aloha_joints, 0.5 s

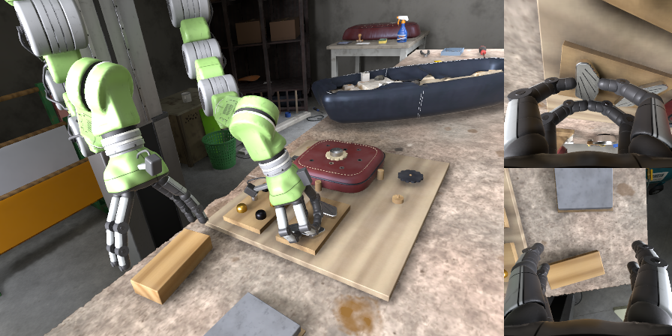R joints 17 -30 78 77 131 133 -152, 481 -322 135, 31 -9 -94, -10 -99 7, 126, tips 18 -74 147, 18 74 147, -18 74 147, -18 -74 147. L joints -34 31 22 48 130 106 107, 623 -82 33, 35 11 -93, -30 95 0, 27, tips 18 20 130, 18 -23 130, -18 -6 130, -18 6 130. Torso joints 746. Base. Camera 899 -544 472, -59 66 -47, 78 61 -12
[-0.594, 0.536, 0.384, 0.843, 2.266, 1.846, 1.860, 0.21, 0.018, 0.020, 0.130, 0.018, -0.023, 0.130, -0.018, -0.006, 0.130, -0.018, 0.006, 0.130, 0.302, -0.526, 1.355, 1.345, 2.285, 2.328, -2.645, 1.00, 0.018, -0.074, 0.147, 0.018, 0.074, 0.147, -0.018, 0.074, 0.147, -0.018, -0.074, 0.147, 0.746, 0.000, 0.000, 0.000]

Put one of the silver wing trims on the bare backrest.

[-0.594, 0.517, 0.452, 0.870, 2.216, 1.946, 1.789, 0.09, 0.019, 0.015, 0.129, 0.018, -0.015, 0.128, -0.018, -0.001, 0.127, -0.018, 0.001, 0.127, 0.302, -0.529, 1.357, 1.348, 2.284, 2.329, -2.645, 1.00, 0.018, -0.074, 0.147, 0.018, 0.074, 0.147, -0.018, 0.074, 0.147, -0.018, -0.074, 0.147, 0.746, 0.000, 0.000, 0.000]
